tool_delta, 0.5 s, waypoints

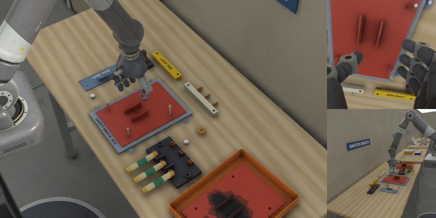R -156 1324 1255, 0 100 2, -70 -2 71, 71, tips 0 -49 176, 30 46 178, 0 46 178, -30 46 178. Base. Camera 2293, -3 75 66, 100 4 0

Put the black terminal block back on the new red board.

R423587493498502437501t500500500i500500500m500500500r500500500 B500500500
